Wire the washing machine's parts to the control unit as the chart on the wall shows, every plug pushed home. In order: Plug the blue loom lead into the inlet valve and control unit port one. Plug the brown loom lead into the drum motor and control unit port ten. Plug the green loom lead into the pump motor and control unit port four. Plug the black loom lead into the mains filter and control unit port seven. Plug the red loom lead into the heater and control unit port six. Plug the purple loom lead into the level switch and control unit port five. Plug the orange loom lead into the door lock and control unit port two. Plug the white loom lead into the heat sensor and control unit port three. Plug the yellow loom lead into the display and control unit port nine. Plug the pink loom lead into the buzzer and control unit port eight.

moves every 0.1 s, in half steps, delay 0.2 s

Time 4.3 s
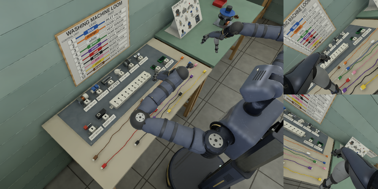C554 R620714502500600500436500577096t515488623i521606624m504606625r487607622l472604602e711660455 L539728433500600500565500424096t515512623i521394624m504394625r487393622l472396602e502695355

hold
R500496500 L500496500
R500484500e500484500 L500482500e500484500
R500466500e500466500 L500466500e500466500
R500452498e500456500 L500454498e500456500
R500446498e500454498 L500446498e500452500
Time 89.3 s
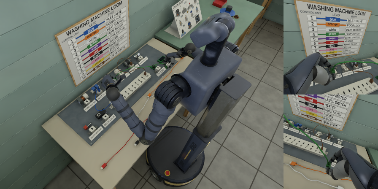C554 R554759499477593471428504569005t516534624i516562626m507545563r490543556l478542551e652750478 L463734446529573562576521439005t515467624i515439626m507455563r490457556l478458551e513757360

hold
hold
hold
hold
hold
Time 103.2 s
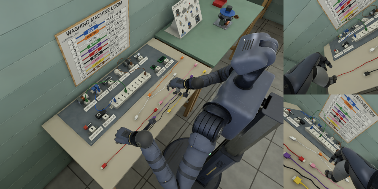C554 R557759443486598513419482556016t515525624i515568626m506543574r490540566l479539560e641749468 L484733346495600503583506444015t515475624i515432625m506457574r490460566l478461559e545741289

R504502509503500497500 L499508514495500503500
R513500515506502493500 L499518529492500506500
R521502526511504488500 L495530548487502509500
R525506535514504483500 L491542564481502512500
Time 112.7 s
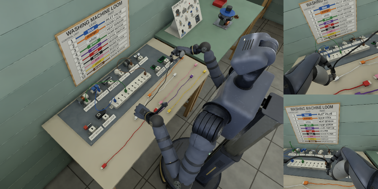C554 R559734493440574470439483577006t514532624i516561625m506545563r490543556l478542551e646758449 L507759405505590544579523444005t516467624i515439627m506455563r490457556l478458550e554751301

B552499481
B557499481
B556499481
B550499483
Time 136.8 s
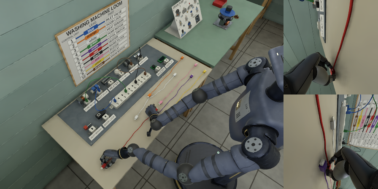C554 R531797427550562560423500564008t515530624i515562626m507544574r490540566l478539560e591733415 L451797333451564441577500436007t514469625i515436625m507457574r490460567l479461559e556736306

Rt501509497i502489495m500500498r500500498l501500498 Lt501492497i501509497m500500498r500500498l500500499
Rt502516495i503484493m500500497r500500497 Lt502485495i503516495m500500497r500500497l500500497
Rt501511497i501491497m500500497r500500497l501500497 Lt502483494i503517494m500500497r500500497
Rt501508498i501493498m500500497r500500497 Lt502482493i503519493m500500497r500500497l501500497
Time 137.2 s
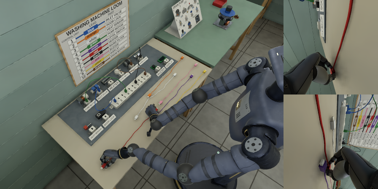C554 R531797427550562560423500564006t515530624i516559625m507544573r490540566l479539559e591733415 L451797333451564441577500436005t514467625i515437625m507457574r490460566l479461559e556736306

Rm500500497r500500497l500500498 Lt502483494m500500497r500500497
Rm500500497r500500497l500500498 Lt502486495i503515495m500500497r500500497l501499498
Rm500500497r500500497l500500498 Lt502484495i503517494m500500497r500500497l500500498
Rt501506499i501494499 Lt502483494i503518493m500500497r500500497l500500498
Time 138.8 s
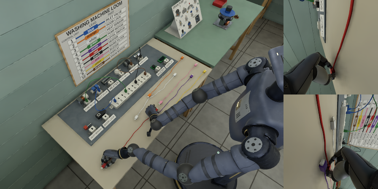C554 R531797427551562560423500564010t515528624i515564625m507544569r490540561l478540555e591733415 L451797333451564441577500436004t515466624i515439625m507455563r490457556l478458551e557737305

hold
R500500500500498500500
R502502500500496500500
R502502499500494498500m500499501r500500501l500500502e501502515
R502502499500494498500m500500502r500500502e498500516
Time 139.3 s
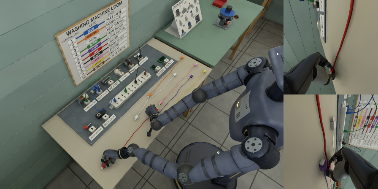C554 R531797427550562561423500563011t515529624i515565625m507544569r490540562l478540556e592734416 L451797333451564442577500436004t515466624i515439625m507455563r490457556l478458551e557736305

Rt501502500i501497500m499499504r500500504l501500503
Rt501506499i501493499m499500501r500501501l501500500
R502502500500500500500t501508498i501492498m500500497r500500497l501500498
R502502500t501505499m500500497r500500497
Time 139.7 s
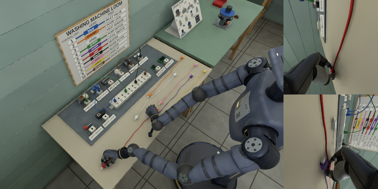C554 R531797427548561563421500561009t515530624i515565625m506543572r490540565l479539558e592734418 L451797333451564442577500436004t515466624i515439625m507455563r490457556l478458551e556737305

Rt500497501i500502500m500500497r500500497l500500498
Rt500499501i500500501m500500499r500501499
Rt501505499i501495499m500500501r500501500
Rt502513496i502488496m500500499r499501499l500501499 L500502500
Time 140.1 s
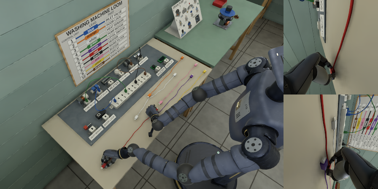C554 R531797427548561563421500561007t515531624i516562625m506544569r490540561l479540555e592734419 L451797333451564441577500436004t515466624i515439625m507455563r490457556l478458551e557737305

Rt502516495i503484494m500500497r499501498l500501498
Rr500500497
Rt501515495i502484494m500500497r500501497l500501498
Rl500501498
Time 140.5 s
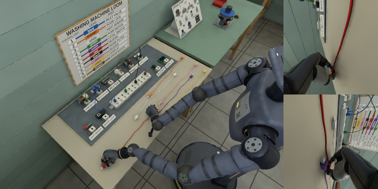C554 R531797427548561563421500561004t515533623i516561625m506544567r490541560l478541554e592734419 L451797333451564441577500436004t515466624i515439625m507455563r490457556l478458551e557737305

Rt501512496i502487496m500501498r500501498l500501498
Rt502514496i503485495m500501498r500501498
R500500500t502515495i503484494 L500500500
R497488497 L501488502
R495472495496498501500e487486528 L503470505502500499500t502486496i503515495
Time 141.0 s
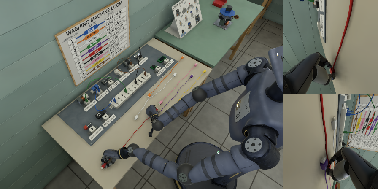C554 R531797427548561563421500561005t515533623i516561625m507544564r490542556l478542551e592734419 L451797333451564441577500436004t515466624i515439625m507455563r490457556l478458551e557737305

R491452494491496504500t501510497i501490497e485478554 L505448505511496497500t501491498i501510497
R493440494486494505500t501508498i501491498e486472567 L508434508518494494500t501493498i501508498
R496436493478492507500t501510497i501489497e490472574 L506430508523492491500
R495438495473492508500t502512497i502487496e499476572 L503432505529488491500
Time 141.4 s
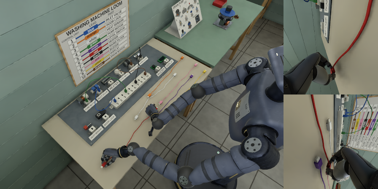C554 R530791426546564562420501559005t515533624i516561625m507545563r490543556l478542551e590732425 L452791334452567443577502437005t514467624i516439625m507455563r490457556l478458551e557736301

R495442495473490508500t502514496i502485495 L503436505531488489500
R493442494473490508500t502516495i503484494 L503438503532488487500
R496444493471490508500 L500438498531488489500
R500446492471490508500t502517495i503482494 L497438495531488489500
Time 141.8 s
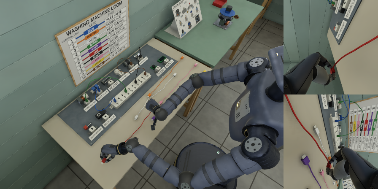C554 R529779424538576552415506553005t515533624i515561625m507545563r490543556l478542551e590727440 L454777336461581455582508444005t514467624i515438625m507455563r490457556l478458551e556734295

R501450488473490508500t501511496i501488496 L496440493532488487500
R500456484473490508500t501509497i501490497 L492440490531488489500
R499462477473490508500t501508498i502491498 L493440488531488489500
R499468469473490508500t501507499i501492498 L497440489532488487500
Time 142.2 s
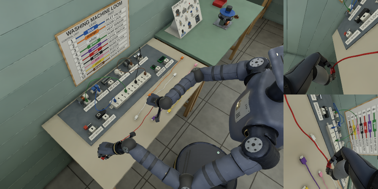C554 R528767421529588537411511544005t515533624i515561625m507545563r490543556l478542551e593725450 L454764335472592473588513454005t514467624i515438625m507455563r490457556l478458551e554730292

R495476462473490510500t501507498e508502510 L498440491529488489500e489478487
R492484457471490509500 L500442492529488489500
R490490454471490508500 L502440490531488489500
R491494453473488508500 L505442489531488489500
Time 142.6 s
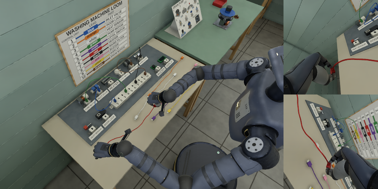C554 R527760414521596521407513534005t515532624i515561625m507545563r490543556l478542551e595726453 L453751334482598494593515466005t514467624i515438625m507455563r490457556l478458551e551726290

R489496450473488510500 L509450481531488489500
R489498452471490509500 L512456474532488487500
R490498454473490508500 L517470465529490489500
R492500457475490508500 L518484461527490490500
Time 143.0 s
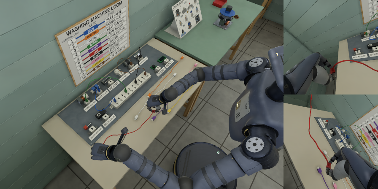C554 R524759403513599502404513523005t515532624i515561625m507545563r490543556l478542551e597729452 L454739332489598516597514478005t514467624i515438625m507455563r490457556l478458551e551724287

R493500468482494508500 L516496467520492493500
R496500481489496503500 L511500478514496495500
R498498491493498502500 L505500489507498498500
hold
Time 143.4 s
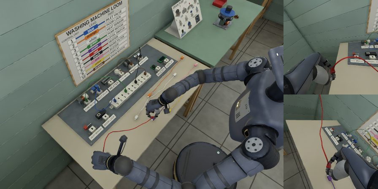C554 R522759393508598485402511515005t515532624i515561625m507545563r490543556l478542551e599732451 L458734325494593535599510488005t514467624i515438625m507455563r490457556l478458551e554725282

hold
hold
hold
hold
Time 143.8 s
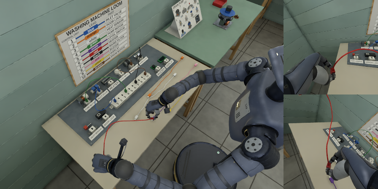C554 R522758392507598482401510514005t515532624i515561625m507545563r490543556l478542551e600733450 L459734324495592538599510489005t514467624i515438625m507455563r490457556l478458551e555725281

hold
hold
hold
hold
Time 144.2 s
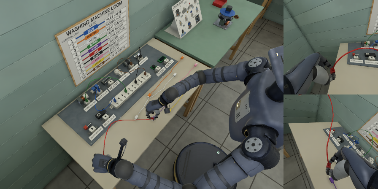C554 R522758392507598482401510514005t515532624i515561625m507545563r490543556l478542551e600733450 L459734324495592538599510489005t514467624i515438625m507455563r490457556l478458551e555725281

hold
hold
hold
B501500498
B506500490
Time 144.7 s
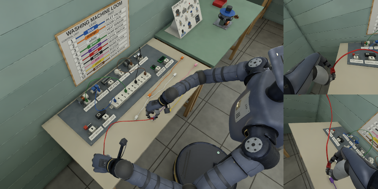C554 R522759392507598482401510514005t515532624i515561625m507545563r490543556l478542551e600733450 L459734324495592538599510489005t515467624i515438625m507455563r490457556l478458551e555725281

B513500477
R497502505 L497502505 B519499464
L496504509 B525499453
L498502510 B531498445
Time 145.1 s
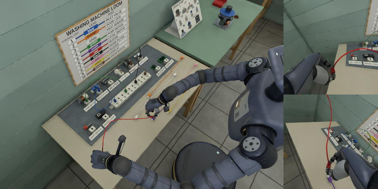C554 R521758396506598482402510517005t515532624i515561625m507545563r490543556l478542551e600733453 L456734330496592538599510486005t514467624i515438625m507455563r490457556l478458551e550725285

B535498437
R501500502 B538498431
L501498502 B541497427
L501498504 B542497424
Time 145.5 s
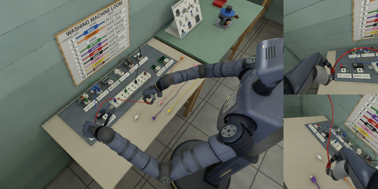C554 R517758424504598481406510533005t515532624i515561625m507545563r490543556l478542551e605733465 L442734370503592538595510470005t515467624i515438625m507455563r490457556l478458551e527725308

R501502504 B541497425
B540497428
Rt500507498 B538497433
B534498440
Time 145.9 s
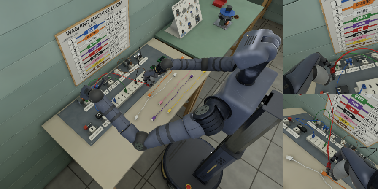C554 R519759461499598480416510554005t515532624i515561625m507545563r490543556l478542551e614733481 L433735426512592536586509449005t515467624i515438625m507455563r490457556l478458551e502725346

L501498496 B529498449
R501498496 B523499458
L501498494 B517499469
R499496494 B511499481
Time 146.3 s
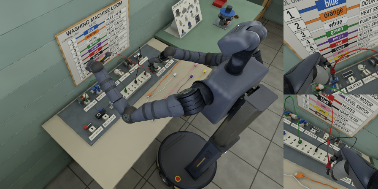C554 R527759491495598481428510568005t515532624i515561625m507545563r490543556l478542551e624733492 L436735472518593533574509434005t515467624i515438625m507455563r490457556l478458551e489725381

L500496492 B504500492
R499498496
hold
L500498498
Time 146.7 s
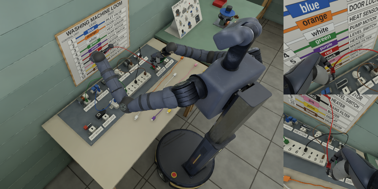C554 R531759500494598481432510573005t515532624i515561625m507545563r490543556l478542551e628733496 L439735487520593532570509429005t515467624i515438625m507455563r490457556l478458551e486725393

hold
hold
hold
hold
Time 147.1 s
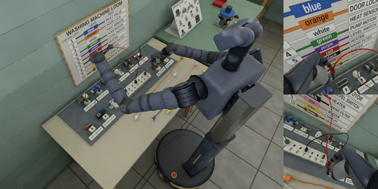C554 R531759499494598481432510573005t515532624i515561625m507545563r490543556l478542551e628733496 L439734486520592532570510429005t515467624i515438625m507455563r490457556l478458551e486725392

hold
hold
hold
R488500491500500502500 L501500496500500498500
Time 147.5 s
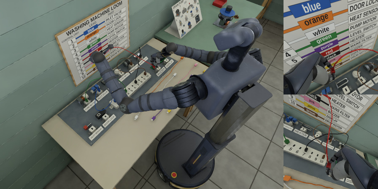C554 R531759499494598481432510573005t515532624i515561625m507545563r490543556l478542551e628733496 L439734486520592532570510429005t515467624i515438625m507455563r490457556l478458551e486725392

R473502477499498504500 L502502492503498495500
R452506460499496506500 L503510486506496491500
R435508447498496510500 L504518483509494488500
R423514444497496512500 L505534481510494484500
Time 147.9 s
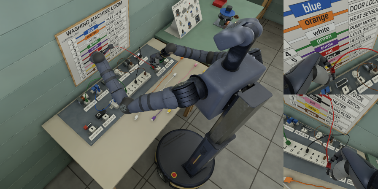C554 R528759497493598481432509572005t515532624i515561625m507545563r490543556l478542551e626733494 L439734486521592533571509430005t515467624i515438625m507455563r490457556l478458551e486726392

R420522448497496512500 L504548483511494482500
R422530455497494514500t501509498i502490496e454494477 L506570485511492482500
R426536464496494516500t501511497i502488495e462476497 L507588489512492482500
R437540479497496514500t501513496i502487495e469470507 L508600494512494484500
